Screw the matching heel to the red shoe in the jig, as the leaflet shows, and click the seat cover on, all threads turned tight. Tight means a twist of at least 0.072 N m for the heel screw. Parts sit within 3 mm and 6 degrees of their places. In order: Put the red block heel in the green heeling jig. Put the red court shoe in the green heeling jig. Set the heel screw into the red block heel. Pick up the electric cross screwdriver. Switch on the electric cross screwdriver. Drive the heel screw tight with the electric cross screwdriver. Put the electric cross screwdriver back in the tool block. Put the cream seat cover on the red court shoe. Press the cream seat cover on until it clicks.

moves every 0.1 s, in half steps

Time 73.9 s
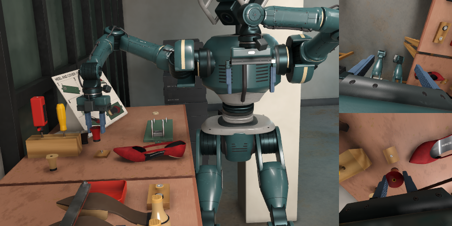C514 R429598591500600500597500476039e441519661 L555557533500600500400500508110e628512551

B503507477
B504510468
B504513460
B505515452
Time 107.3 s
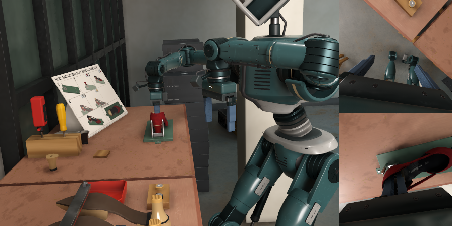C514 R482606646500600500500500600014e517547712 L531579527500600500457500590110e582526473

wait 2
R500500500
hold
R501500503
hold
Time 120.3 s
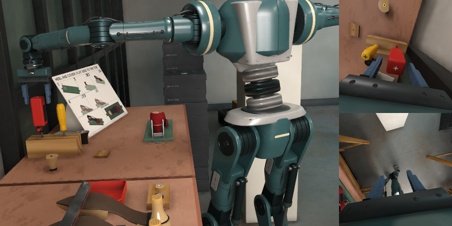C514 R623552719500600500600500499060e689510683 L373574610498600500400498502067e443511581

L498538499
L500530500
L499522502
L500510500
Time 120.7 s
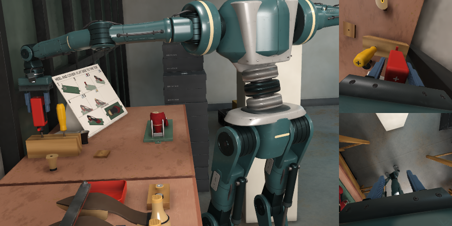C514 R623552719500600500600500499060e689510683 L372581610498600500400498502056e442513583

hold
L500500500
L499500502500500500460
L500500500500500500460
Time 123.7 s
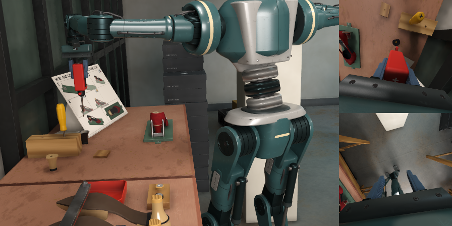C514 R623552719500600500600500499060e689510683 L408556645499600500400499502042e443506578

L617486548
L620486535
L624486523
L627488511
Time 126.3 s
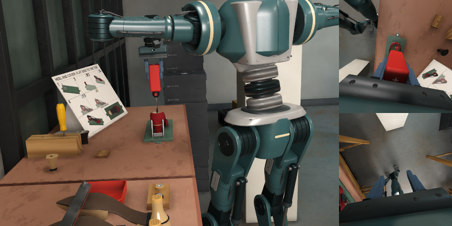C514 R623552719500600500600500499060e689511683 L481562646500600500400500502042e443506581

L500522500
L500514500
L500510500
L503508499
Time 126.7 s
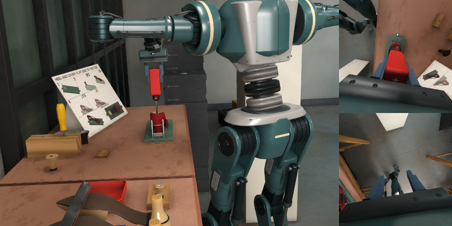C514 R624552719500600500600500499060e689510683 L480565646499600500400499502042e443507581

L503508499
hold
hold
hold
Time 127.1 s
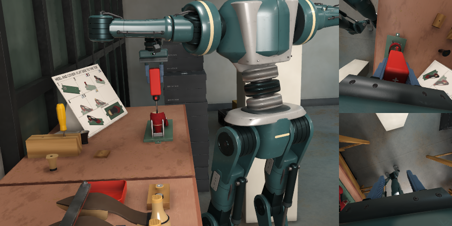C514 R624552719500600500600500499060e689510683 L481565646499600500400499502042e443507581

hold
hold
hold
hold
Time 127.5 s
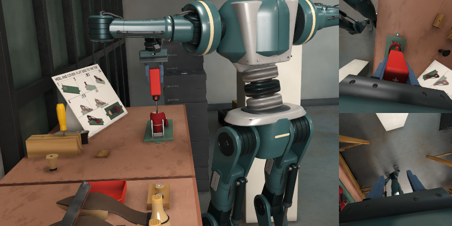C514 R624552719500600500600500499060e689511683 L481565646499600500400499502042e443507581

hold
hold
L500508500
hold
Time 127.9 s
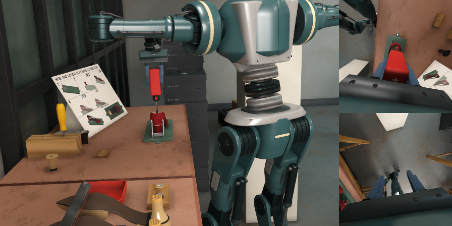C514 R624552719500600500600500499060e689511683 L481565646499600500400499502042e443507581

L501508498499502497500
hold
hold
hold
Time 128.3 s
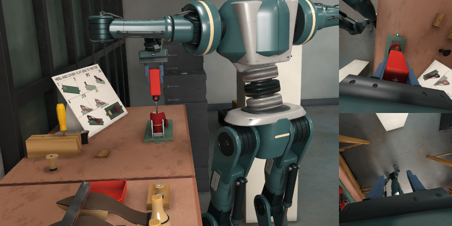C514 R624552719500600500600500499060e689511683 L480565646499600500400499503042e443507581

hold
L501508498
hold
L501508498500502500500
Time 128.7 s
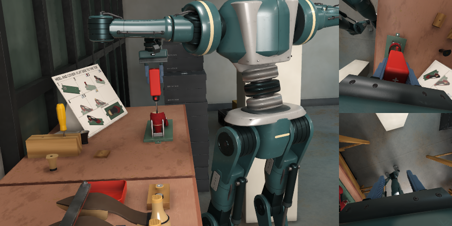C514 R624552719500600500600500499060e689511683 L480565646500600500400500503042e443507581

hold
hold
L500508500499500497500
hold
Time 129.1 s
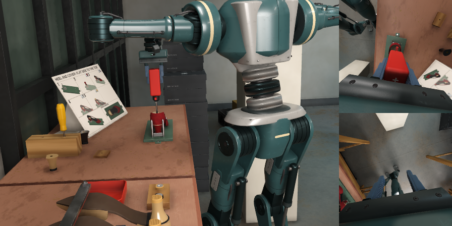C514 R624552719500600500600500499060e689511683 L480565646500600500400500504042e443507581

hold
hold
hold
hold
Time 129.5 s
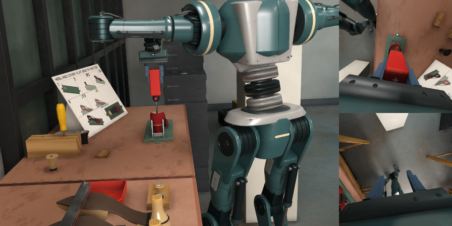C514 R624552719500600500600500499060e689511683 L480566646500600500400500504042e443507581

hold
hold
L503508499
hold
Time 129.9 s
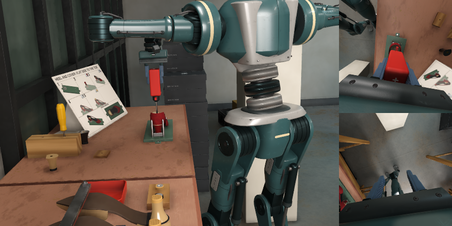C514 R624552719500600500600500499060e689511683 L481566646499600500400499504042e443507581

hold
L501508498501502498500
hold
hold
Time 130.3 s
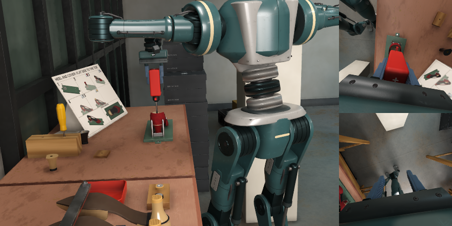C514 R624552719500600500600500499060e689511683 L480566646499600501400499505042e443507581

hold
hold
L501508498498502499500
hold
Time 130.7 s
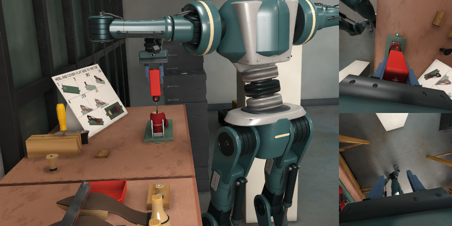C514 R624552719500600500600500499060e689511683 L481566646499600501400499505042e443507581

L501508498
hold
L501508498
L501508498499502497500
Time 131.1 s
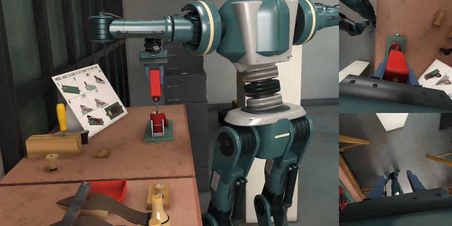C514 R624552719500600500600500499060e689511683 L481566646499600501400499505042e443507581

hold
hold
hold
hold
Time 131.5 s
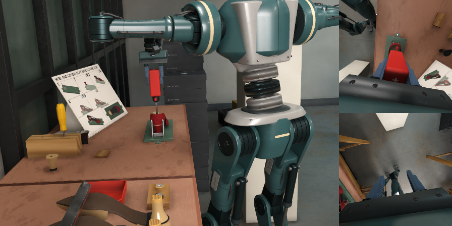C514 R624552719500600500600500499060e689511683 L480566646500600500400500503042e443507581

L503508499
L503506499
L503502499
L503502499500502500500
L503502499500496500500
L502502501501490498500
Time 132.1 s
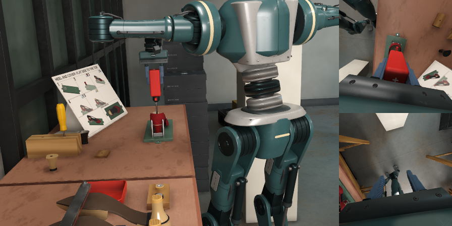C514 R624552719500600500600500499060e689511683 L481566646499600501400499501042e443507581

L501502498499486497500
L501500498499488497500
L503496499
L503492499498498499500
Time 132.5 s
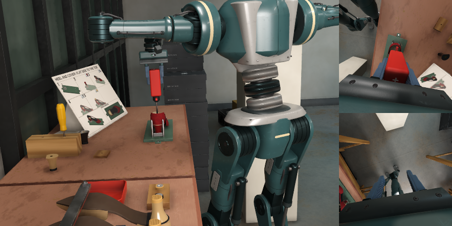C514 R623552719500600500600500499060e689511683 L481566646500600500400500495042e443507581

L500488500
L500490500
hold
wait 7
L501498498
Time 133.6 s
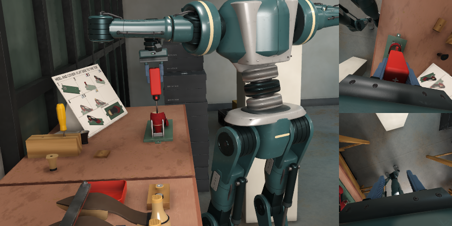C514 R623552719500600500600500499060e689511683 L481565646500600500400500494042e443507581

hold
hold
hold
L500488500
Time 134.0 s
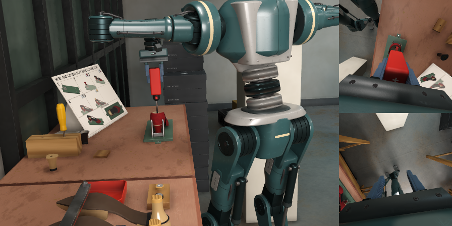C514 R623552719500600500600500499060e689511683 L481564645500600500400500494042e443507581

L500472500
L500452500
L500438500
L491440500
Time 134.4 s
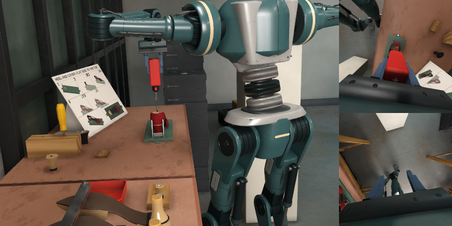C514 R623552719500600500600500499060e689511683 L480554645500600500400500494042e443505581

L477452498
L450464495
L424470492500502500500
L405472488
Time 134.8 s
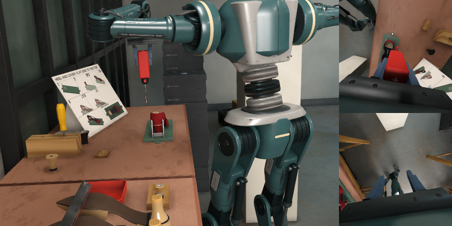C514 R623552719500600500600500499060e689511683 L468546644500600500400500495042e444505576

L388472485502502501500
L382474480501504503500
L379480476
L381488473499502502500
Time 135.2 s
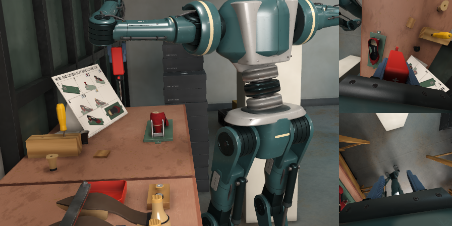C514 R623552719500600500600500499060e689511683 L442541640500600500400500497042e446508568

L380494470500502500500
L380500465501504503500
L381504462
L383512458501502503500
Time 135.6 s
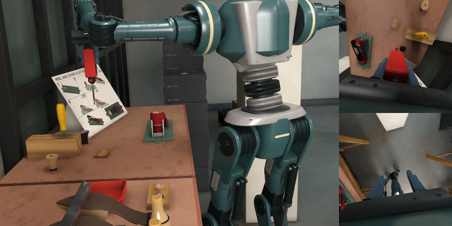C514 R623552719500600500600500499060e689511683 L417542632500600500400500499042e446509566

L384518456499504502500
L387524454
L391528451501502503500
Re500502500 L394534448501502503500e494490524
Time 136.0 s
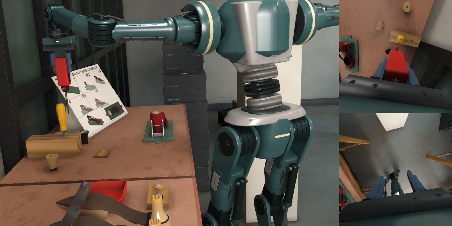C514 R623552719500600500600500499060e689511683 L393548621500600501400500501042e446509569

L400538449
L413534454500502504500
L430532462498504504500
L452520474
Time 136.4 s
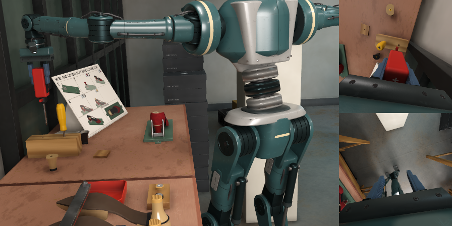C514 R623552719500600500600500499060e689511683 L376555611500600501400500503042e443507577

L471512487
L485504493
hold
hold
hold
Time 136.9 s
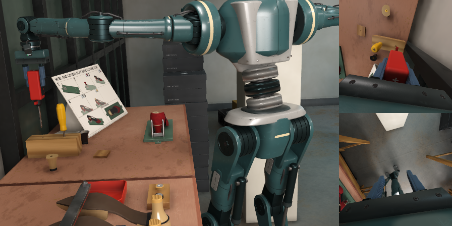C514 R623552719500600500600500499060e689511683 L373557610499600500400499503042e443507581

hold
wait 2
L500508500
L501518498
L499524497
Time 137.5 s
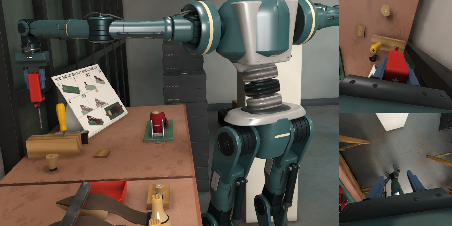C514 R623552719500600500600500499060e689511683 L373560610499600500400499503042e443508581

L499526497
L499522497
L501520498
L500518500
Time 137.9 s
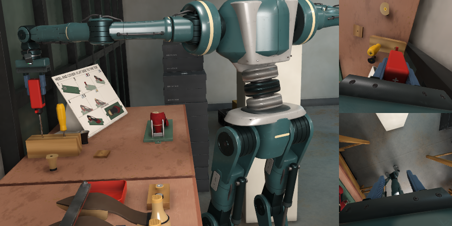C514 R623552719500600500600500499060e689511683 L373565609499600500400499503042e443509581

L500520500
L501528503
L500540500
L500546500
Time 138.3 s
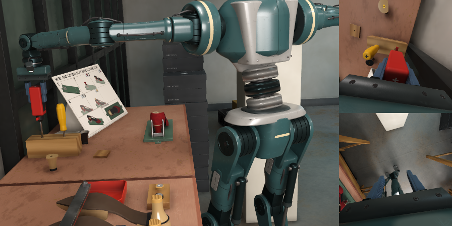C514 R623552719500600500600500499060e689511683 L372573610499600500400499503042e443511581

L500546500
L500536500
L500524500
L500514500
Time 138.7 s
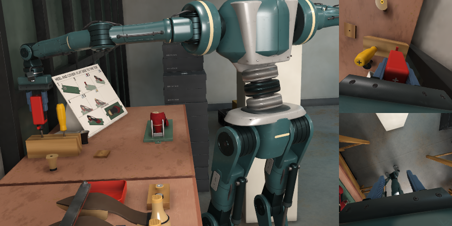C514 R623552719500600500600500499060e689511683 L372580610499600500400499503042e442514583

L500510500
L500504500
hold
hold
L500500500500500500523
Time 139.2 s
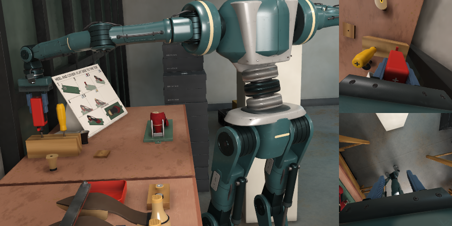C514 R623552719500600500600500499060e689511683 L372582610499600500400499503042e442514583

hold
hold
hold
hold
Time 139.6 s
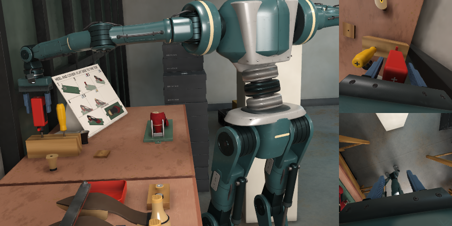C514 R623552719500600500600500499060e689511683 L372582610499600500400499503065e442514584

hold
L501498498
L501488498
L500472500
L499450502
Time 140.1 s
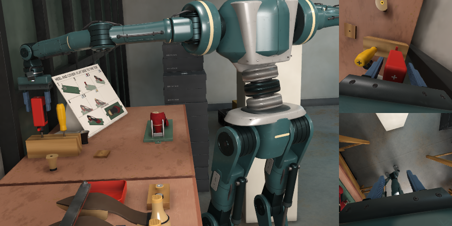C514 R623552719500600500600500499060e689511683 L372580609499600500400499503065e442513583

L501434503
L502428501
L503434499
L512452497500504500500
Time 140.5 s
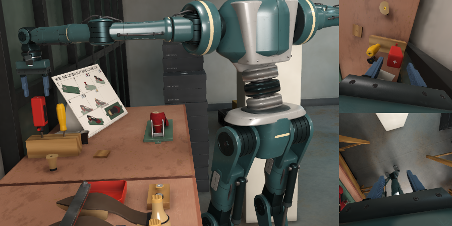C514 R624552719500600500600500499060e689511683 L373564610499600500400499503065e443509581

L526468496500510500500
L544476496500518500500
L553476495500522500500
L545482494500518500500
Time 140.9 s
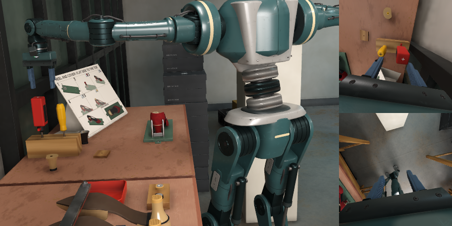C514 R623552719500600500600500499060e689511683 L381558609498600500401498515065e445510569

L530490496500512500500
L515496500
L504498502
hold
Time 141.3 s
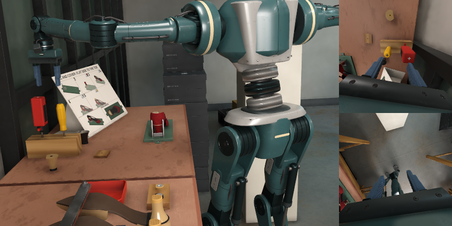C514 R623552719500600500600500499060e689511683 L385556608498600500402498520065e447510565

hold
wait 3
L499500502
hold
hold
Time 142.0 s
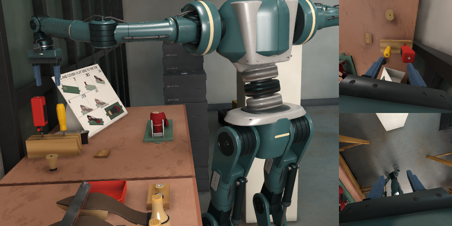C514 R623552719500600500600500499060e689511683 L385556609498600501402498520065e447510566

hold
B501500502
B502499511
B504498524
B507496536
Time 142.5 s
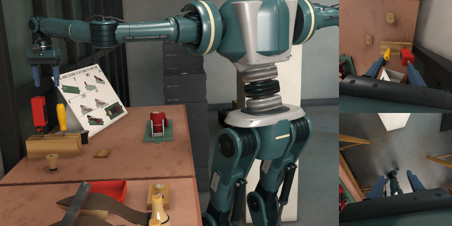C514 R620552721500600500600500503060e686511688 L385556603498600500401498517065e448510562

B509495547
B511495557
B512494565
B513494571
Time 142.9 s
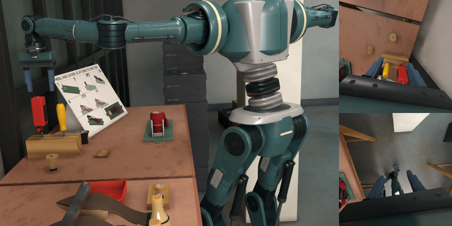C514 R600552732500600500598500519060e671511710 L388556577498600500400498500065e457510547

B514493575
B515493577
B515493576
B514494573
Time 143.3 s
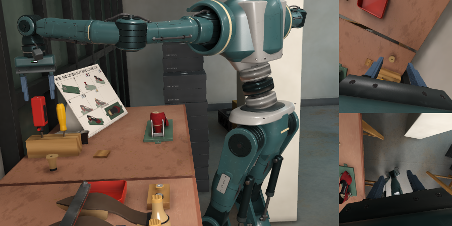C514 R570552741500600500591500541060e644511736 L399556541498600500403498477065e474510528

B513494569
B512494563
B510495554
B508496544
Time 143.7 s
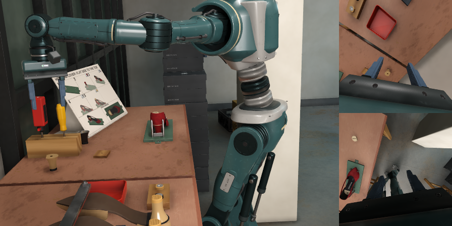C514 R547552743500600500583500556060e618511752 L413556517498600500408498461065e490510515

B506497533
L501500498501500498500 B504498520
L500500500 B501499508
hold
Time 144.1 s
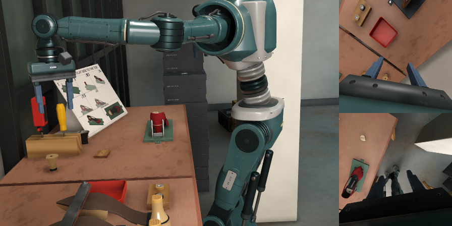C514 R535552743500600500577500563060e608511757 L422556505499600500412499453065e496510512

hold
hold
hold
R491508500500502500495
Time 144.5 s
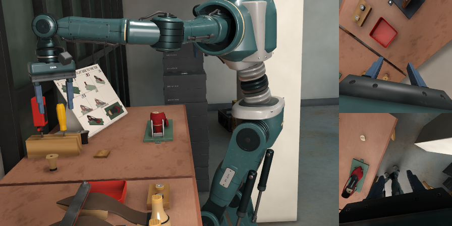C514 R536552742500600500577500563060e608511757 L422557506499600500412499453065e496510512

R482518501
R465532504500506500500
R449548506500508500500
R431564506500510500500
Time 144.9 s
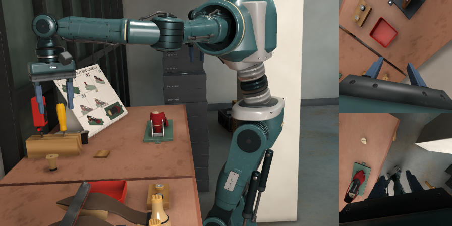C514 R528559743500600500580500560055e602513759 L422556505499600500412499453065e496510512

R418576507500512500500
R412580506500514500500
R409582507500514500500
R409584507501514503500
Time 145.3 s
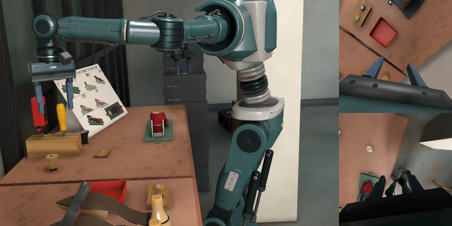C514 R510576745501600499585500552055e583520760 L422556506499600500412499453065e496510512

R411584508501514503500
R411584508502514501500e412534480
R411582508502516501500
R411580508501514503500
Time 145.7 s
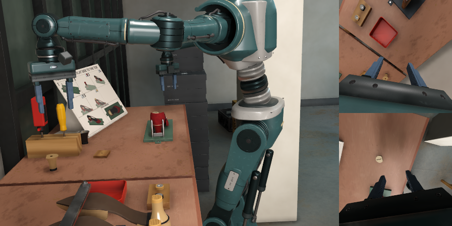C514 R491594747501600500591499542055e564528756 L422556506499600500412499453065e496510512

R418576507499512502500
R433566507500510500500
R451554506502508501500
R472540503
